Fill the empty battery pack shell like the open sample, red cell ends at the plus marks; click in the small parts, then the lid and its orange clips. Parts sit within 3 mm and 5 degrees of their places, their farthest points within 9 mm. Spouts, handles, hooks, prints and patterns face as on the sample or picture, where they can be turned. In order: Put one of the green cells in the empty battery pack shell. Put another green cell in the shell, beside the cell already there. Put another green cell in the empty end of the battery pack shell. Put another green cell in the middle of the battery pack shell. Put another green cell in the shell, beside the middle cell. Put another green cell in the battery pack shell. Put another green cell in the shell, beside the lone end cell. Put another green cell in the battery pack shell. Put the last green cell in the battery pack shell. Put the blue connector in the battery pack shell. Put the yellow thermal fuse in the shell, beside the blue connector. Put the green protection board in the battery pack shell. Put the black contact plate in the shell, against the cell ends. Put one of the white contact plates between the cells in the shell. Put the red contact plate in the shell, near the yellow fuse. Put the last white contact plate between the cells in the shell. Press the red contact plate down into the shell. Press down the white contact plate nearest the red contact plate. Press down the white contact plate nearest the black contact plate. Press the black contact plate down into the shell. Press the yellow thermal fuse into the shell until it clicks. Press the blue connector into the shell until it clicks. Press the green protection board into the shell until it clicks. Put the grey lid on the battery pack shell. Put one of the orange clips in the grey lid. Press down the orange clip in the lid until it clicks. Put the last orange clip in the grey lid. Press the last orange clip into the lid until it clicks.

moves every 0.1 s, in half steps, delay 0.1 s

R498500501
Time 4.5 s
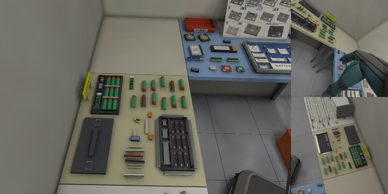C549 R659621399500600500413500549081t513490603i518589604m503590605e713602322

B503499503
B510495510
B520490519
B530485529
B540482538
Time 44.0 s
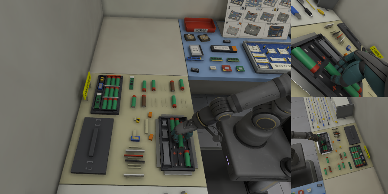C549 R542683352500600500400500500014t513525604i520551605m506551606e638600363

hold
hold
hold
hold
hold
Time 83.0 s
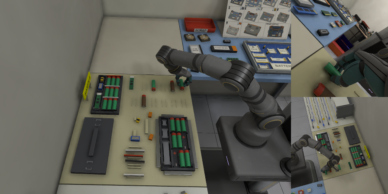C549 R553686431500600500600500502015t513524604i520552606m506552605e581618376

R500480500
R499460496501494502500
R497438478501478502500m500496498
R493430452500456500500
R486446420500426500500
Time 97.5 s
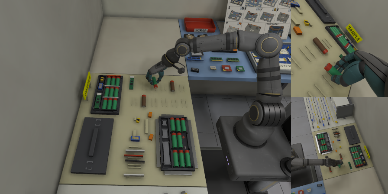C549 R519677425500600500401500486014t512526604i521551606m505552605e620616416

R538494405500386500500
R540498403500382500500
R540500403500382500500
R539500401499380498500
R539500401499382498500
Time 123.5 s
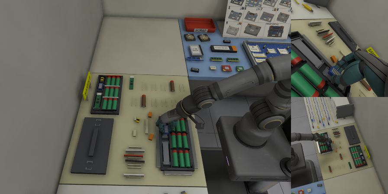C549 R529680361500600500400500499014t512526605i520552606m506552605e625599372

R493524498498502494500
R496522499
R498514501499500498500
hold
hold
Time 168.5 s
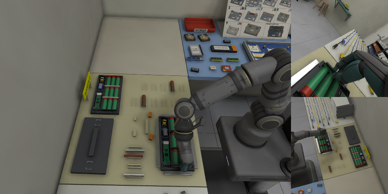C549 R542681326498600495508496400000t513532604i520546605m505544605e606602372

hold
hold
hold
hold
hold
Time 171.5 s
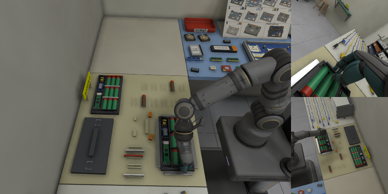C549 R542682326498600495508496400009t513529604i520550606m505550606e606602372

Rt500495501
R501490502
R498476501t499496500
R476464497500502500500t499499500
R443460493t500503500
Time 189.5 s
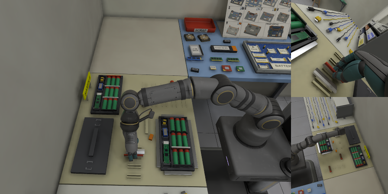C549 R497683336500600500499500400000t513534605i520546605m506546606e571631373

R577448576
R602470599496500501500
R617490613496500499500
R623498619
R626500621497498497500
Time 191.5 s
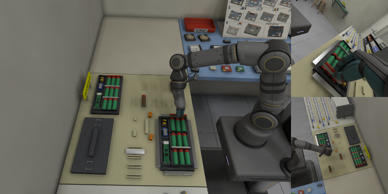C549 R542678379499600495500495400000t513533605i520546605m506545606e607603384

hold
R500500506498494501500
R500504513496490501500
R500510513496490501500
R498514507
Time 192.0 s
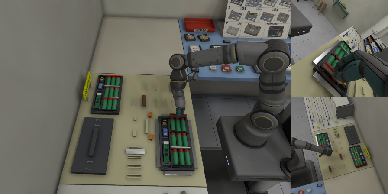C549 R542678380499600494502494400000t513533605i520546605m506545606e607603384

R499512498
R498508494
R499506492
R499506492
hold
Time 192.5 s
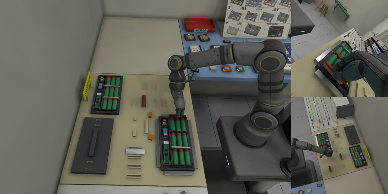C549 R542680380499600493505493400000t513533605i520546605m506545606e605604385

R499504498
R500504500
R500506500
R500506500
R500506500
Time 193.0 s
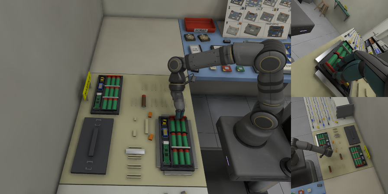C549 R542681379499600493505493400000t513533605i520546605m506545606e605604385

Rt500509497m499494497
hold
hold
R498500501
hold
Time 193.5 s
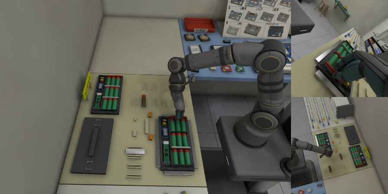C549 R542682379499600493505493400000t513533605i520546605m506545606e605604385

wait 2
Rt500506498i500498499m499496498
R500500500t500501500i500499500m500499500
Rt500499500i500501500m500501500
Rt500499500i500502500m500502500
Rt500498500i500503500m500502500
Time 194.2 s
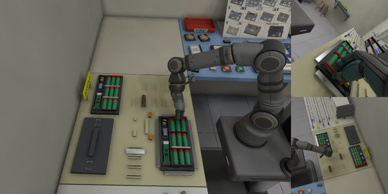C549 R542682379499600493505493400002t513532605i520547605m506546606e605604385

Rt500498500i500503500m500503500
Rt500494499i500505500m500506499
Rt500496499i500503500
Rm500503500
Rt500499500
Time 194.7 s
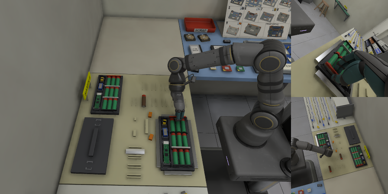C549 R542682379499600493505493400012t512527604i520552605m506552605e605604385

R498494501m499500500
R500482500
R489468493
R468460475
R440464450502500499500
R411476428504502499500
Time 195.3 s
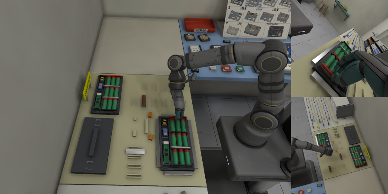C549 R540678378499600493505493400013t512526604i520552605m505552605e605604385

R392488413506502500500
R382496404506504500500
R379500401
R379500401504504499500
R382502404504504499500
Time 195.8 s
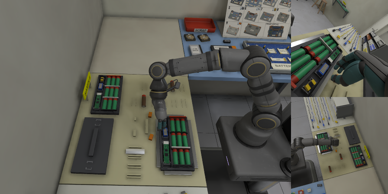C549 R520675361500600497503497400013t512526604i520552605m505552605e591611384

R391502412504504501500
R411508426504504501500
R439516448
R465522471
R484516489
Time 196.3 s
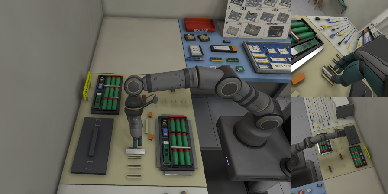C549 R499676345501600500501500400013t512526604i520552605m505552605e573628377

hold
hold
R500500500
hold
hold
R503510503
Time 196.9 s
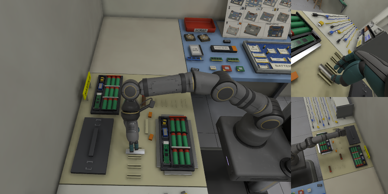C549 R497678343501600500501500400013t512526604i520552605m505552605e571631376

R508524504
R508534504499500503500
R505536503
R503526501
R501516502500500500500
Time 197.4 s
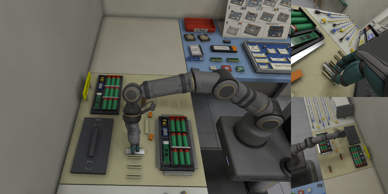C549 R498683343500600500501500400013t512526604i520552605m505552605e572629377

hold
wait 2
R500498500t500501500i500499500m500499500
Rt500505500i500495500m500495500
hold
Rt500505500i500495500m500495500
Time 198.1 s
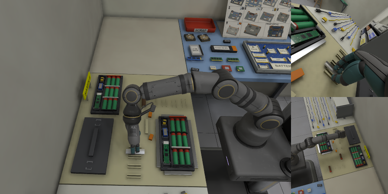C549 R498685343500600500501500400008t513529604i520550605m505550605e572629377

Rt500505500i500495500m500495500
Rt500504500i500495500m500495500
Rt500504500i500495500m500495500
Rt500503499i499498499m500499499
Rt501507497i499496498m500497498
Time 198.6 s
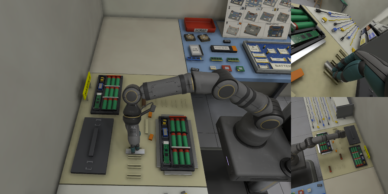C549 R498684343500600500501500400000t513535605i520543606m505543605e572629377

Rt501510496i498495498m500495497
Rt500504499i499498499m500498499
Rm500498500
hold
R500492500
R500476500
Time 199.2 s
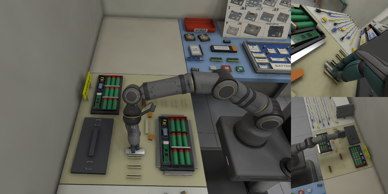C549 R498685343500600500501500400000t512536604i520543605m505543605e572629377

R510456505
R535440516
R569440530497500499500
R605456545496500499500
R634478557496502499500
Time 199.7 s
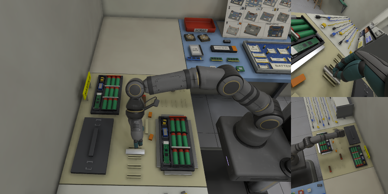C549 R503676345500600499501500400000t513536604i520543605m505542605e577623378

R652492564496502499500
R653500563496502499500
R644504560495500497500
R622510551495500497500
R583522536
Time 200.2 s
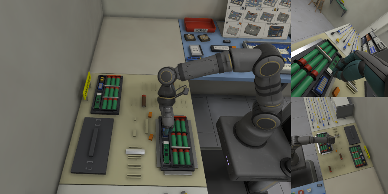C549 R531674357499600496500496400000t513536604i520543605m505542605e603604381

R547528520
R520522508
hold
hold
hold
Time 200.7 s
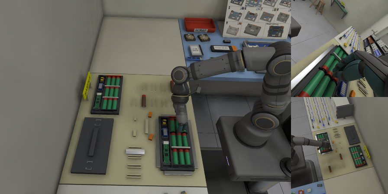C549 R542678361500600495500495400000t513536604i520543605m505542605e610601379

R491490497
R476480491t500500499i500501500m500501499
R444480478502500499500t500492500i501508501m500509500
R413486465503500501500t500486501i501514501m500515500
R381494451504500501500t500486500i500514500m500514500
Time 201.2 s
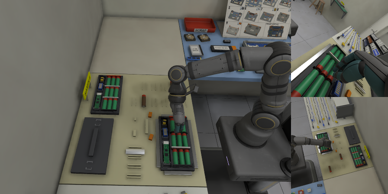C549 R535675358500600495500495400007t513530604i520549606m506550605e605603380

R364498444504500501500t500490500m500509500
R352500439504500501500
R352504439504500501500
R368518444505500503500
R392534453
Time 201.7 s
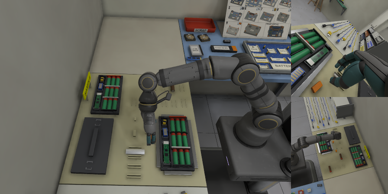C549 R509675348501600498501498400026t513520604i520558605m506559605e585615381

R431544470
R463544485
R488532496
hold
hold
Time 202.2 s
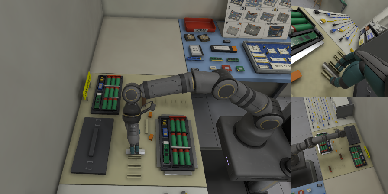C549 R498683343500600500500500400026t513520604i520559605m506559605e572629377

R501500502
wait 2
R499508503
R499516504
R500520506
R501516508
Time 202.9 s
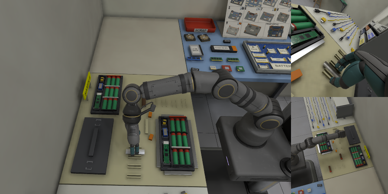C549 R498684343500600500500500400026t513520604i520559605m506559605e572630377

R501510508
R499504511
R500502513
R500500513
hold
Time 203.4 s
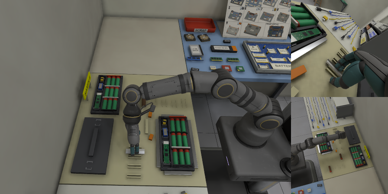C549 R498686345500600500500500400027t513520604i520559605m506560605e572630378

R500502506m500498500
Rm500497500
R499502504502500499500
Ri500499500m500496500
Rm499495499
hold
R501502502m499494499
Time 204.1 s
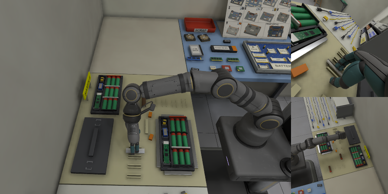C549 R498686346500600500500500400028t513520604i520559605m505561606e572630379

R499502498m500494499
R499502496
R500504494m500494499
hold
R499506498
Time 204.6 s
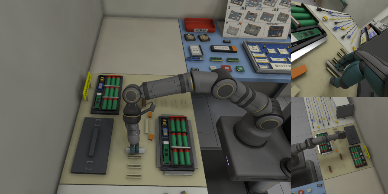C549 R498686345500600500500500400025t513520604i520558605m505557605e572630378

Rm500498499
R499506504
R500506506m500499500
R499504509m500500501
R499504511
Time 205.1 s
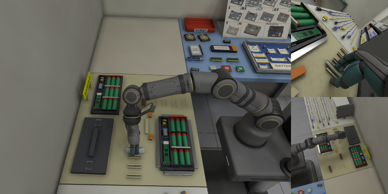C549 R498686344500600500500500400025t512520604i520558605m505556604e572630378

R500506513m500500501
hold
hold
Rm501497500
hold
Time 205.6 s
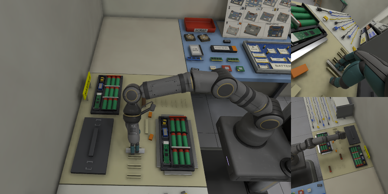C549 R498686345499600499500499400027t513520604i520558605m505560605e572630379

hold
R499504504
R501500502m500496499
R500498500
R501496497m500495499
R500494494
R499494492m499497500
Rm499500500
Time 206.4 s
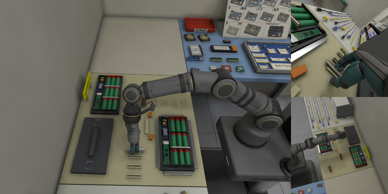C549 R498685345500600500500500400025t513520604i520558605m506556605e572630378

R501498496m500502500
Rm500503500
hold
hold
hold
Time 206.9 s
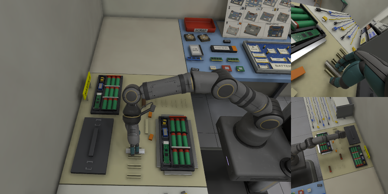C549 R498685344500600500500500400026t513520604i520558605m505558605e572630378

R501502502
R500506500
R500508500
R500508500
R501504502
R501502504
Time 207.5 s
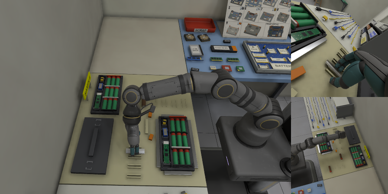C549 R498686344500600500500500400026t513520604i520558605m505558605e572630378

R500500506
R500502506
R501502508m500500501
R501502508
R499502511
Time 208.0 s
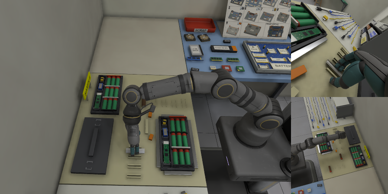C549 R498686345500600500500500400027t513520604i520558605m505560605e572630378

Rm500498500
R501504508500500500500
Rm500496499
Rm500495499
R499504504m500494499
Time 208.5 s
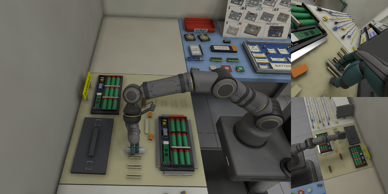C549 R498686345500600499500499400028t513520604i520559605m505562606e572630379

hold
Rm500494499
Rm500494498
Rm500494498
R500502500m500494498
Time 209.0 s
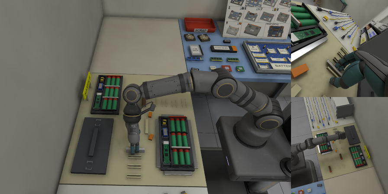C549 R498686346500600499500499400027t512520604i520559605m505560606e572630379

R501500496
R500498494m500495499
R501494496
R499490496m500498500
R499482498
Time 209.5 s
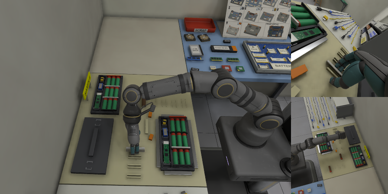C549 R498686345500600500500500400025t512520604i520558605m506555604e572630378

R499472498499506498500m500502500
R499464498498516494500m500504501
R500468500498540486500
R498476501495564478500
R498484501493586471500e536452494
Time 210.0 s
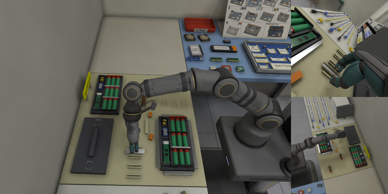C549 R498681344503600499492499400026t513520604i520558605m506558605e573628378

R498488501487600468500
R498492501481606468500
R499496504478608471500
R502502506473608475500
R504506505470608480500
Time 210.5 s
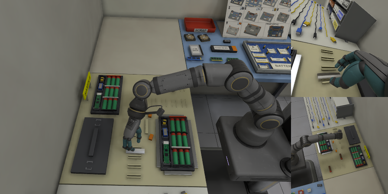C549 R498679344518596479426500433026t513520604i520558605m506558605e584615377

R504508505470602485500
R505508503472590490500
R505508503477570495500
R503506503484550497500
R501504504491528499500
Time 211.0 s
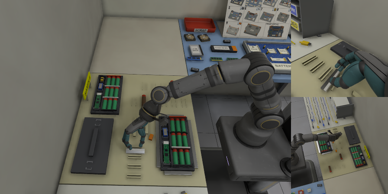C549 R498680343504588452400500491026t513520604i520558605m506558605e594608375

R501502502
hold
hold
hold
Rt500499501i500502501m500500499
Rt500492502i499510502m499491493
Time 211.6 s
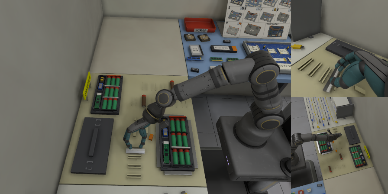C549 R499681343500586450400500499026t512520604i520559605m506558605e595607375

Rt500481501i497521501m499484481
Rt500475499i495526498m500480466
Rt500477497i495521496m500488467
Ri497511497m500495481
Ri497504498m501499491
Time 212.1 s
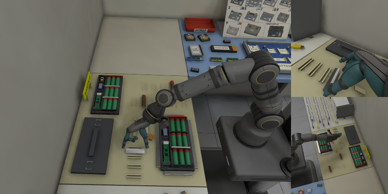C549 R499681343500587450400500499056t512494604i515587605m505537569e595607375

Ri498501500m500500495
hold
hold
hold
R499510503500504500500
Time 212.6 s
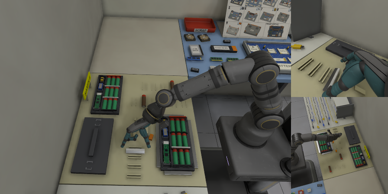C549 R499681343500587450400500499061t512489603i513589604m505537562e595607375

R499520503500506500500
R501528502500506500500
R500528500
R500526500501502502500
R500522500
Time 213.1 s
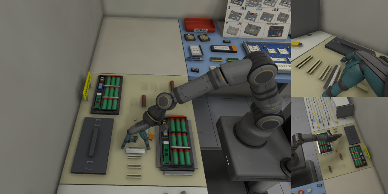C549 R498685343499587450400500502061t512489603i513589604m505537562e593608375

hold
hold
hold
hold
Rt500507502i500498501
Rt500510501i500496501
